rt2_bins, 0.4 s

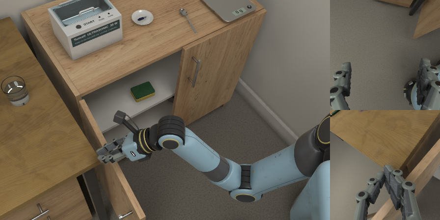R 617 -197 781, 76 16 -62, -6 -94 -32, 0. L 490 250 617, 33 -27 -90, -58 -81 4, 104. Camera 437 168 1634, 4 -55 -84, -98 -18 7

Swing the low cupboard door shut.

0 124 157 96 138 146 136 252 128 128 128 128 128 128 0
